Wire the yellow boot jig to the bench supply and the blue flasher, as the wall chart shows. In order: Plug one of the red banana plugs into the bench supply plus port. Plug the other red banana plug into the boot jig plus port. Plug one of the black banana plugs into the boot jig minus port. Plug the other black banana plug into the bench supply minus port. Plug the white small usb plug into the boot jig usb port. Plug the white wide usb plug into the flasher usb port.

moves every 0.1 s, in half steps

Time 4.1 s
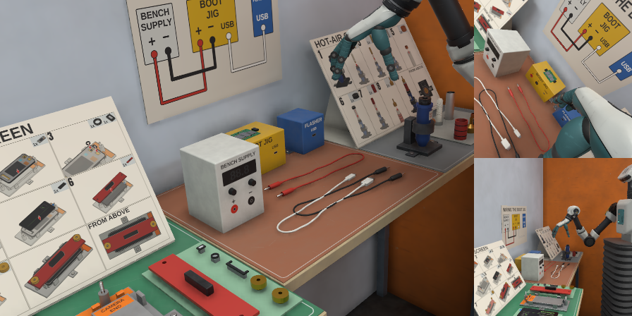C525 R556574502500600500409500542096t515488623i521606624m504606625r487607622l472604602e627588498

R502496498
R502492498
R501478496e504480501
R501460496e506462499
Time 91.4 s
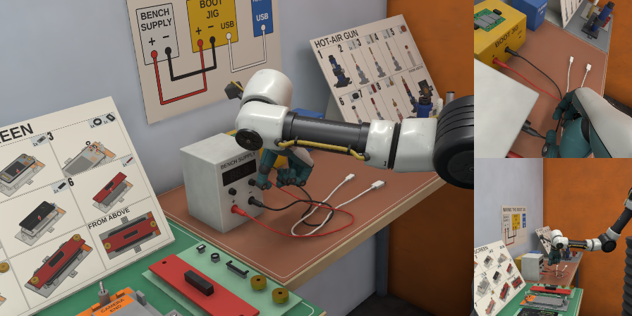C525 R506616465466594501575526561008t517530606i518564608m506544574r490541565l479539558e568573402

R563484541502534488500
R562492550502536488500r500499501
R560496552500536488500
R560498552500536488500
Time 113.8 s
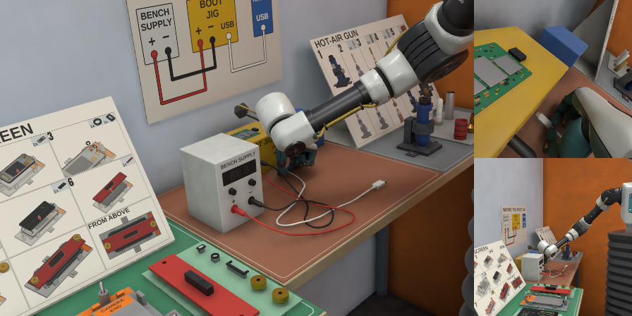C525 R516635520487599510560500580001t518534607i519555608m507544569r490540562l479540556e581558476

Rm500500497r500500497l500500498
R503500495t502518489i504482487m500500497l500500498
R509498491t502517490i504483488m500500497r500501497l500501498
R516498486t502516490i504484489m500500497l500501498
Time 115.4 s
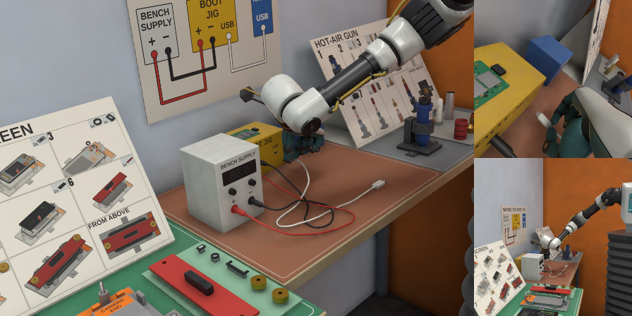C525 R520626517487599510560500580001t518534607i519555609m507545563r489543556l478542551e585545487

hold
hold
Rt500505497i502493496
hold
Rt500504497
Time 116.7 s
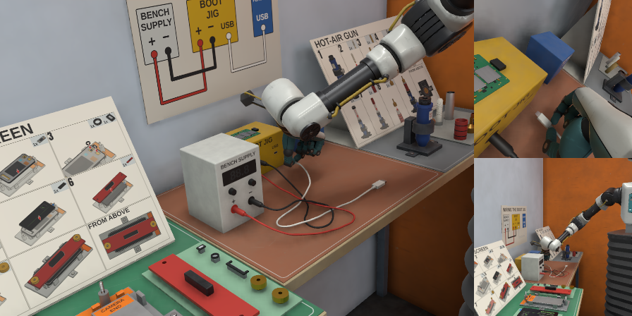C525 R520628517488599509560500580001t518534607i519555608m507545563r490543556l478542551e586549484

R505532491
R501524494
R501516496l500500501
R501506496
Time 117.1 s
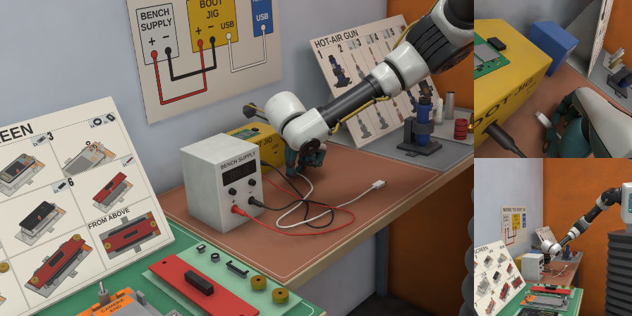C525 R521635516488599509560500580001t518534607i519555608m507545563r490543556l478542551e586556479

hold
hold
hold
Rt500502499i501497499
Rt500501500i500499500
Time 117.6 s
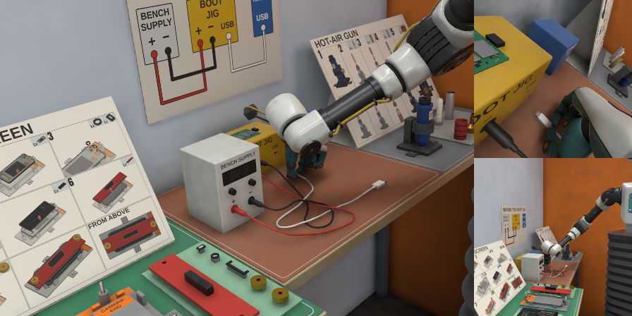C525 R521635515487599509560500580001t518534607i519555608m507545563r490543557l478542552e586556479

R503496495t500498500i500502500
R505496495t500496500i499504500
Rt500496500
Rt500498500i499505500m500499502r500499501l500499501
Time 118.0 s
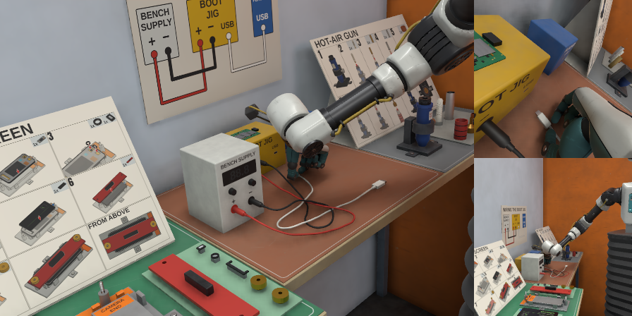C525 R522635515487599510560500580006t518530607i518558609m507545563r490543557l478542552e587556480

Rt500502500m500499505r500500502
Ri500502499m500498507r500497504l501499503
Rm500499507r500499503
hold
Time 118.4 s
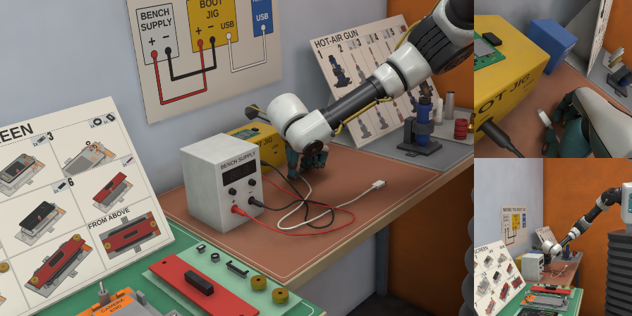C525 R522635515487599509560500580005t518532607i518561608m507543570r490541560l478541554e587556480

Rr500500502l500500502
Rm499501502
R499496496500506498500r500500502
R499496492500518498500m500500501r500500502l500500502
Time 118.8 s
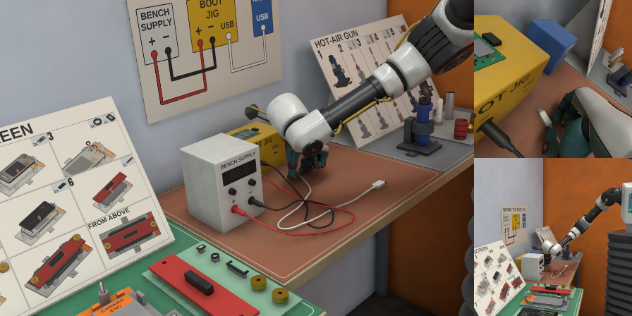C525 R522635515488599510561500579005t518532607i518561608m506544573r490541562l478541556e586556479

R498498488500526498500m500500501r500500502
R498498486500530498500r500500502
R498500488497528496500m500500501r500500502l501500501
R499500492498516498500
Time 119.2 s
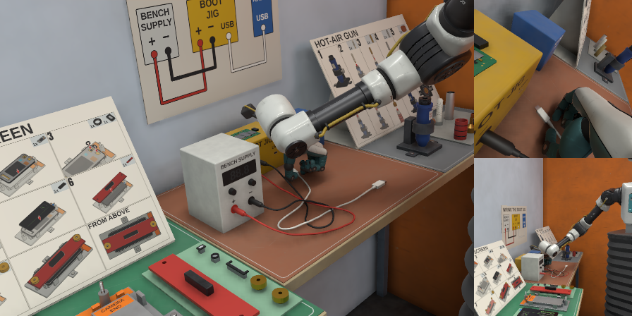C525 R522635513491599511575499566005t518533607i518561608m506543573r490541565l478541558e581560475

R500500498500506500500t499500500r500499501l501499501
hold
Rt499500500
Rl500499501
hold
Rt500503500i500497500
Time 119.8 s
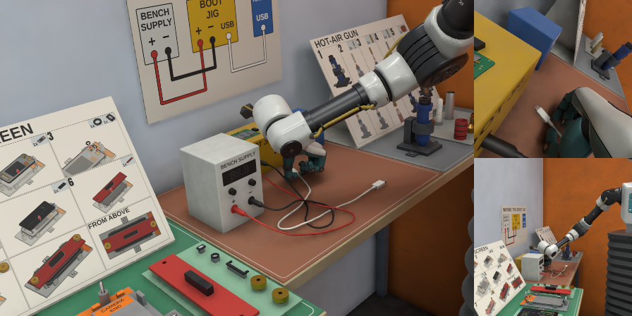C525 R522636513492599511577499564004t517533606i518561608m506543574r490540566l478539559e580560475

Rt500504500i500495500
hold
Ri501495500
Ri501496500
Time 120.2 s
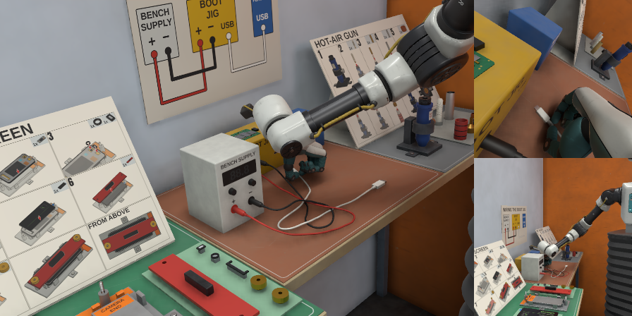C525 R522636513492599511577499564000t518537606i519556607m506543574r490540566l478539559e580560475

Rt500501500i501496500
Rt500502500i500498500
Rt500503500i499501500
Rt500503498i500496498l501500499
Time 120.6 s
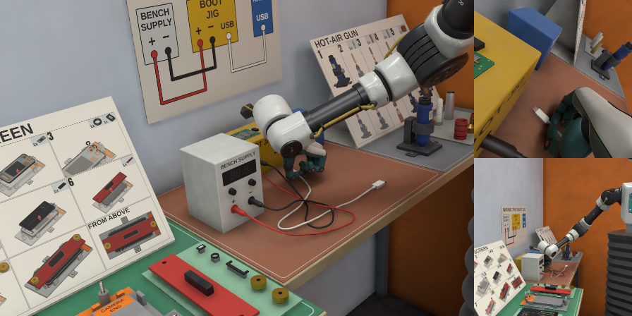C525 R522636513492599511577499564000t518537606i519554608m506543574r490540566l478539559e580560475

Rm500500499r500500498
Rm500500498l501501498
Rm500500498
Rm500500498r500501499
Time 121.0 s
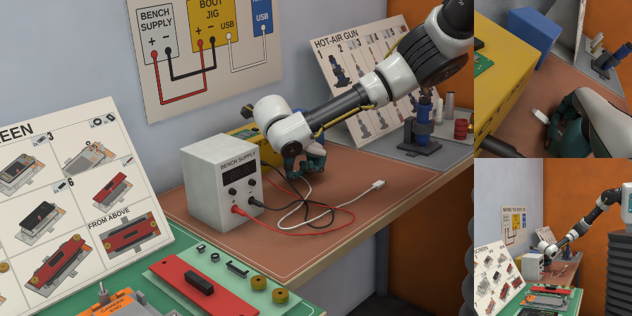C525 R522636513492599511577499564000t517537605i519553607m506543572r490540564l479540558e580560475

Rl500500499
Rr500500499
Rr500500499
Rm500500499r500500498l500500499
Rm500500498
R499494496r500501498l500500499
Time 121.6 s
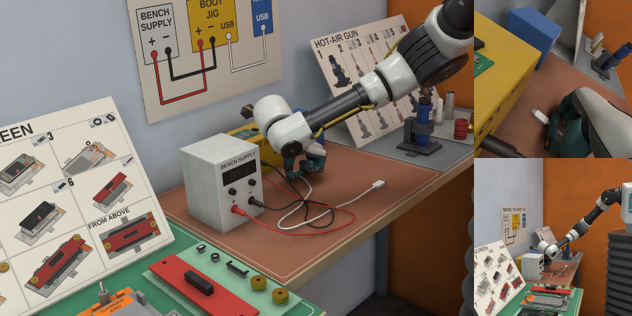C525 R522636513492599511577499564000t517537605i519553607m507543570r490541562l478540556e580560475

R499488496m500500498l500500499
R500478498
R500470500t501504499i501497499m500501498r500500499l501501499
R500468500i501496498m500501498r500500498l501501498
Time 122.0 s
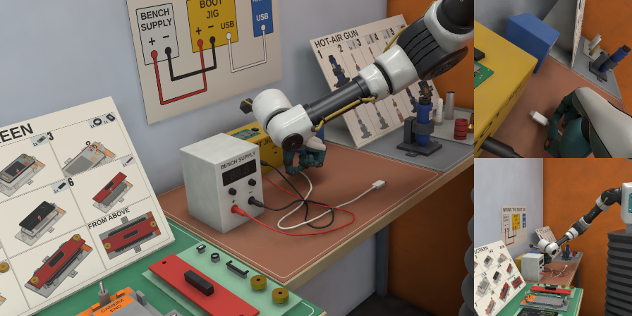C525 R522632513492599511577499564000t517538606i519553607m507544568r490541560l479540555e581557478

R500466498t501505498i501495498m500500497r500501497
R502466498t501506497i501494497m500500497l500501498
R500470498r500501498l500501498
R500480498m500501498r500501498
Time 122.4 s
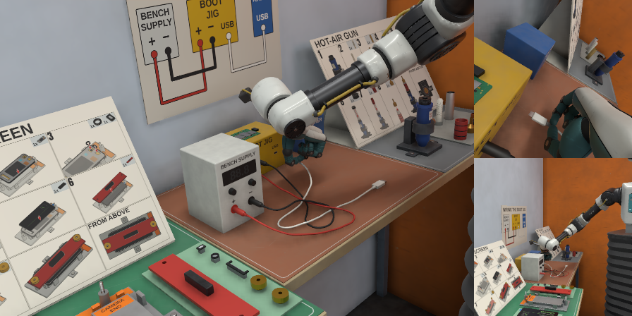C525 R522626513492599511577499564000t518538606i520552608m507544564r490542558l478542552e582551483

R500488498l500500498
hold
hold
hold
R493498509496498499500
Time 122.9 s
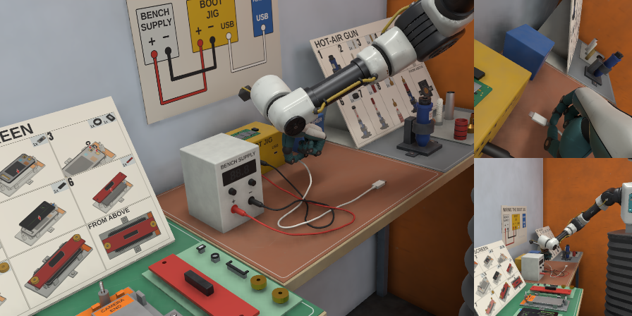C525 R522626513492599511577499564000t518538606i520552608m507545563r490543556l478541551e582550484

R488498518490498499500
R487496520490498501500
R490494514494498503500
R495496507
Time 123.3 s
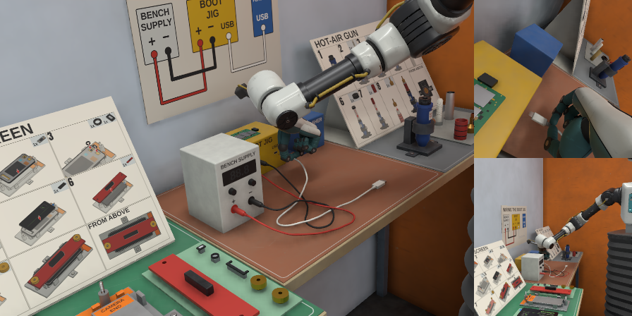C525 R519626516491599505576504565000t518538606i520552608m507545563r490543556l478541551e579548484

hold
R502496498500500500500
hold
hold
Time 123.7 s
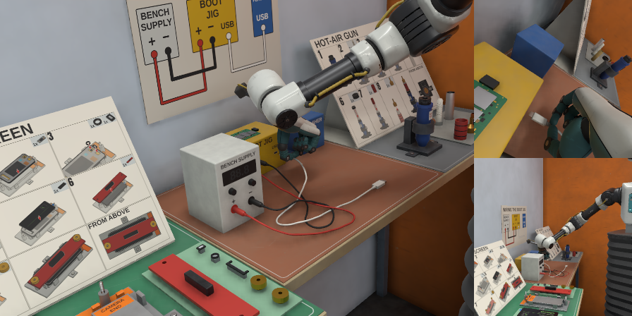C525 R519626517491599504576504565000t518538606i520552608m507545563r490543556l478541551e579548485

R498496500
R494494503498500498500
R493494505
R495496505
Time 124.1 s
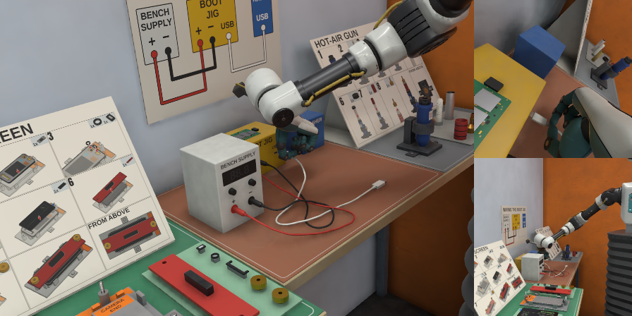C525 R519625518492600503576504565000t518538606i520552608m507545563r490543556l478541551e578548484

R496496503
R496496501
R498496500
hold
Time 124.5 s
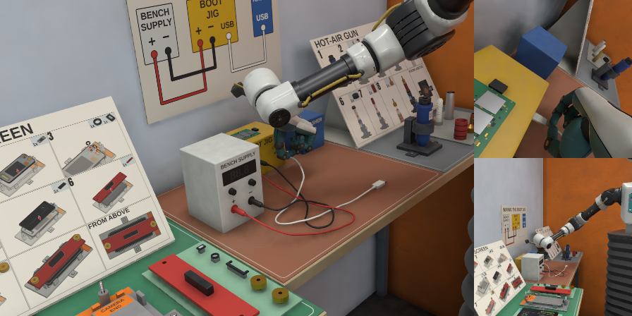C525 R518626518492600503576504565000t518538606i520552608m507545563r490543556l478541551e577549483

hold
R494496503t501508497i501493496m500500499
R491496505t501510495i501491494
R489494506t502512493i501488492
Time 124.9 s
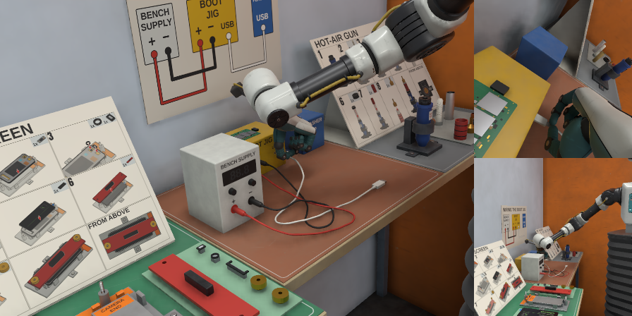C525 R517626519492600503576504565000t516538606i521553608m507545563r490543556l478541551e577550483

R487492506t503514491i501486490
R485492510t504516490i502484489
R485494510t504518489i503483488
Rt506520487i504481486r499500499
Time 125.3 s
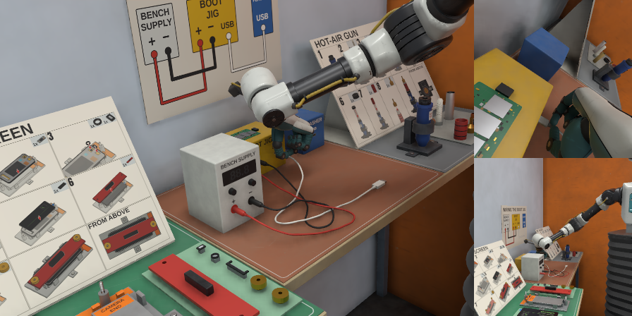C525 R516625520492600503576504565000t514538606i519553608m507545563r490543556l478541551e575551481

Rt506520487i504481485
R489494506
hold
hold
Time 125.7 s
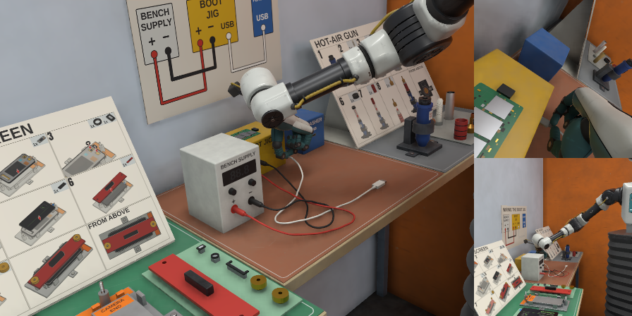C525 R516626520492600503576504565000t513539606i519553609m507545563r489543556l478541551e575552481

R489494506
R490496503
R492496503
hold
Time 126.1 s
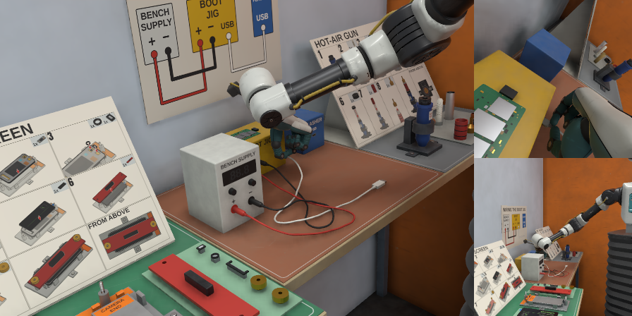C525 R516626521492600503576504565000t513539606i519553609m507545563r489543556l478541551e574552481

hold
R496496501
R502496498
R503496495
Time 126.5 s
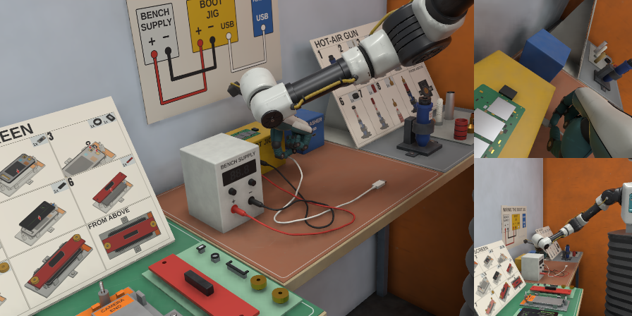C525 R516626521492600504576504565000t514538606i519553609m507545563r489543556l478541551e575551481

R503496495500500500500
R503496495
hold
hold
Rt506518488i504483487m500500501r500500501l500500501
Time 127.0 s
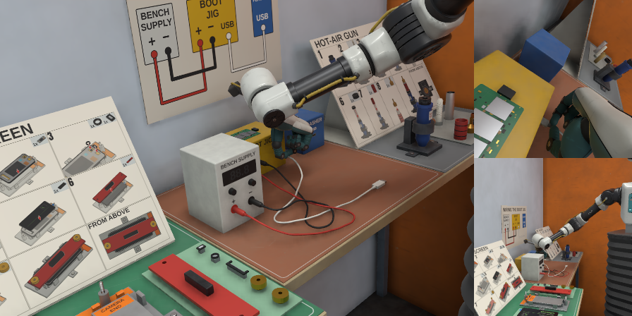C525 R516626521492600504576504565000t514538606i519552608m507545563r489543556l478541551e576550482

Rt504508495i501494494m500499505r501498503l501498502
R500496498t503496499i499508498m500499506r500498505l501498505
Rt503490500i499513499m500499509r500498508l501498508
Rt502489501i498514500m500500507r500499507
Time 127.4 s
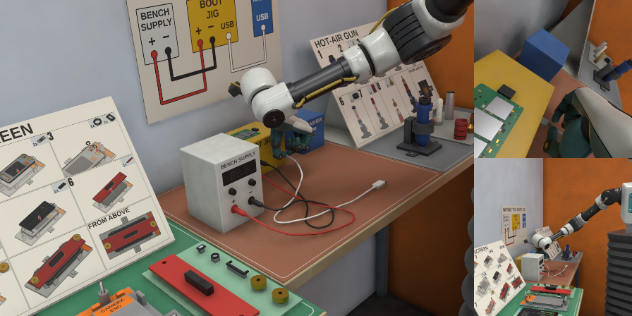C525 R516626520492600504576504565001t517535605i519558606m507544569r490541561l479539555e576551482

Ri499508501
Rt500498501i500502501m500500503r500500502
hold
Rt500501500i500499500
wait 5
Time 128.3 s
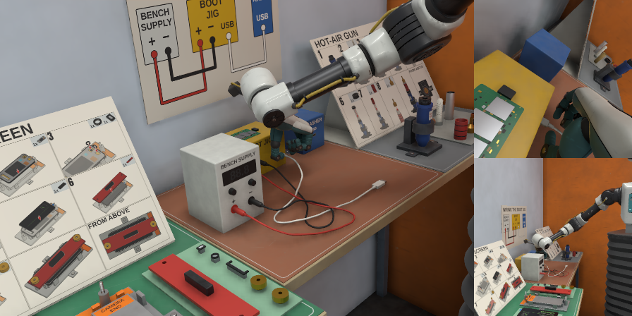C525 R516626521492600504576504565011t518529607i518566608m507543575r490540566l479539559e576551482

R509482491
R515466482500502500500
R526454474502508500500
R534454467500512500500
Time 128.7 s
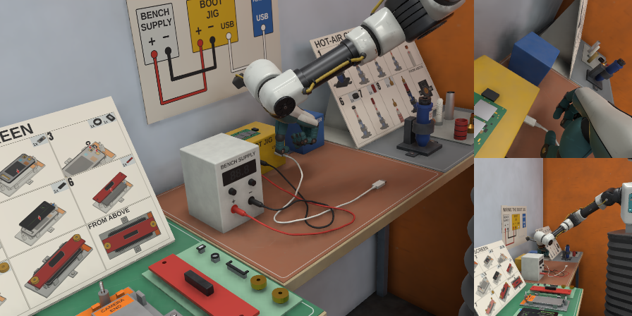C525 R520620517491600505578504562011t518529607i518566608m507543575r490540566l479539559e578542488

R525468474500510500500
hold
hold
hold
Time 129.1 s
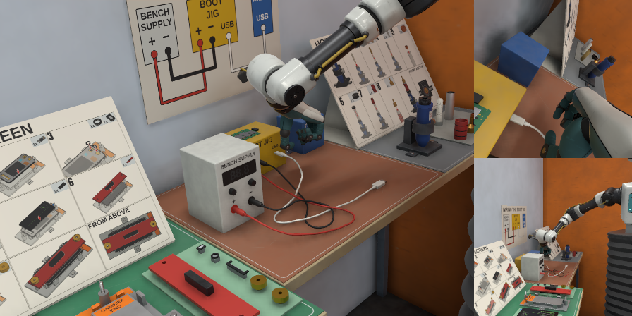C525 R522617515491600505580504560011t518529607i518566608m507543575r490540566l479539559e577531493

hold
hold
B500501499
R500494498500498500500 B501501498
R498494498 B502502497
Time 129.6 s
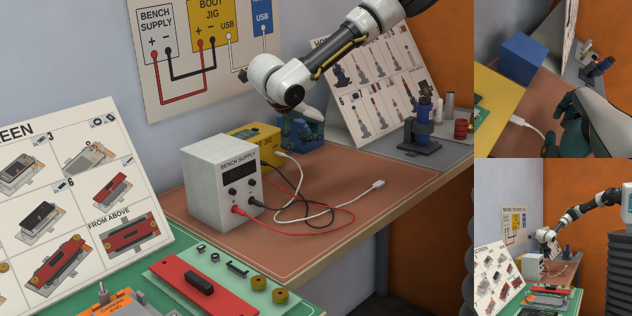C525 R522617515492600505580504560011t518529607i518566608m507543575r490540566l479539559e578531493

R496496499 B503502496
R494496499500498500500 B503503496
R492496501 B503504495
R492496501500496500500 B504505493
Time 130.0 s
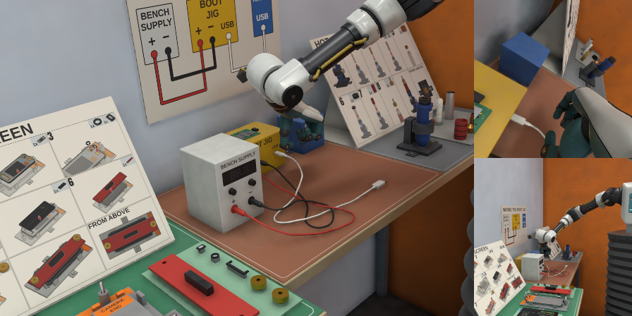C525 R522617515492600504580504560011t518529607i518566608m507543575r490540566l479539559e578533491

R492496501 B505505492
R490496501500496500500 B505505492
R490496501500496500500 B506506491
R488496504502496500500 B507507490
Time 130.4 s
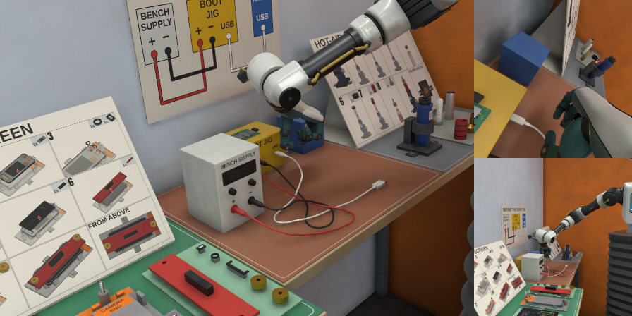C525 R522617515492600504580504560011t518529607i518566608m507543575r490540566l479539559e580536487

R486496502502496500500 B507507489
R484496502500496500500 B507508488
R484496504500494500500 B507508487
R486496502500494500500 B508509487
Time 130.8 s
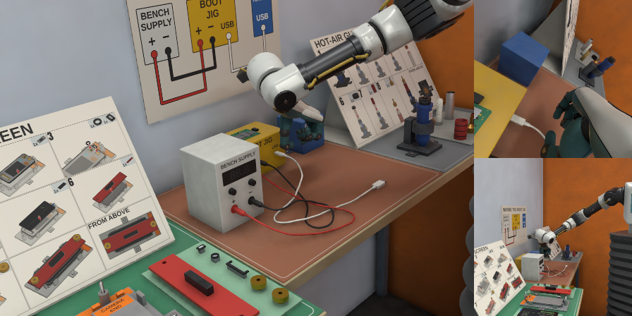C525 R522617515492600504580504560011t518529607i518566608m507543575r490540566l479539559e580541481

R484496504500494500500 B509509487
R482496505502494500500 B509509486
R481496505502494500500 B509510485
R481498505500494500500 B510511484
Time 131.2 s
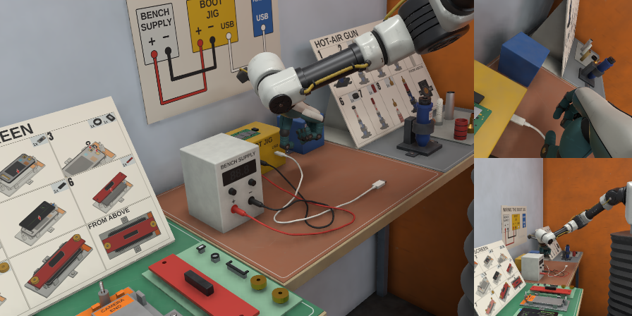C525 R522617515492600504580504560011t518529607i518566608m507543575r490540566l479539559e580546474

R480496503500492502500 B510511484
R480496503500492502500 B511511483
R479496505502492500500 B511511482
R477496507502494500500 B511511482
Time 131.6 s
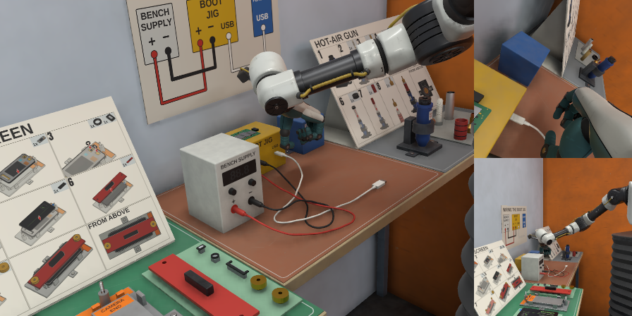C525 R522617515492600504580504560011t518529607i518566608m507543575r490540566l479539559e579549467

R477498505500494500500 B511512482
R479496505500492500500 B511512482
R479496505500492500500 B511512482
R479496507502492500500 B512512481
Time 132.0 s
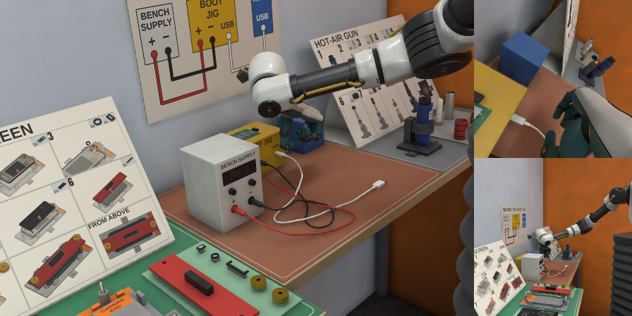C525 R522617515492600504580504560011t518529607i518566608m507543575r490540566l479539559e576553459

R477496505502492500500 B512513481
R475498506500492500500 B512513481
R475496506500492502500 B512512481
R477498505500492502500 B512512481
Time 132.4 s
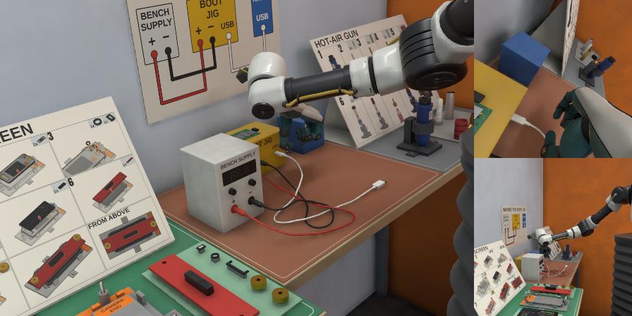C525 R521617515492600504580504560011t518529607i518566608m507543575r490540566l479539559e572555451

R479496507502492500500 B512513481
R477496507502492500500 B512513481
R477496505500492500500 B512512481
R477496505500492500500 B512512481
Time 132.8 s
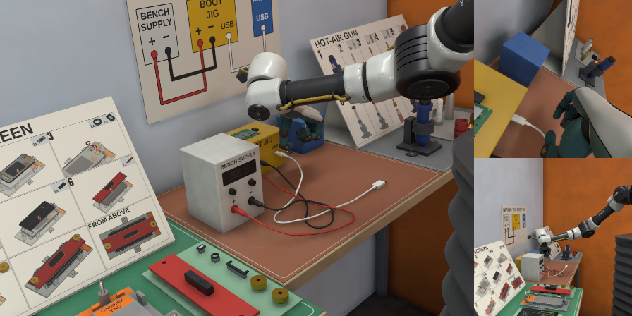C525 R521617515492600504580504560011t518529607i518566608m507543575r490540566l479539559e567556445

R479496505500492500500 B512512481
R479496505502492500500 B511512482
R479496507502492500500 B511512483
R479496505500492500500 B511512483
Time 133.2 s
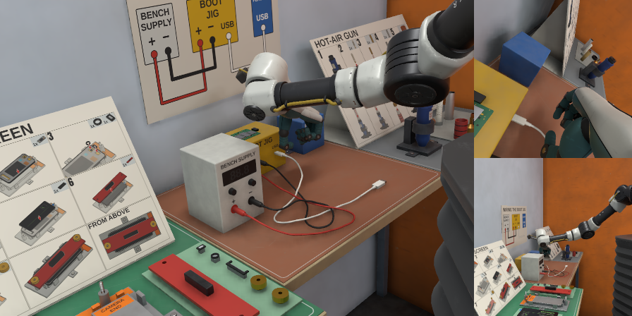C525 R521617515492600504580504560011t518529607i518566608m507543575r490540566l479539559e561557439

R478496503500492502500 B511511482
R480496503500494502500 B511511483
R482496505502494500500 B511511484
R481496505502494500500 B510510484
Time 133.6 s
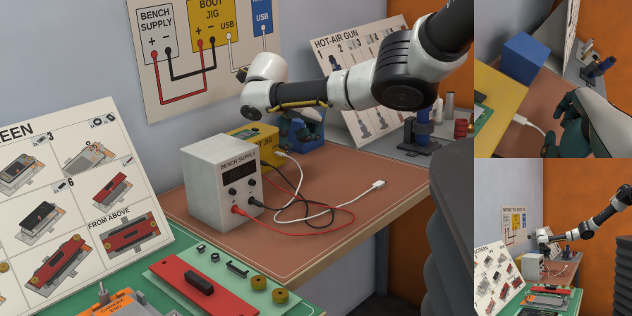C525 R521617515492600504580504560011t518529607i518566608m507543575r490540566l479539559e556556434

R482496503500494500500 B509510485
R484496504500494500500 B509510485
R484494502500494500500 B508509486
R486496502500494500500 B508509487
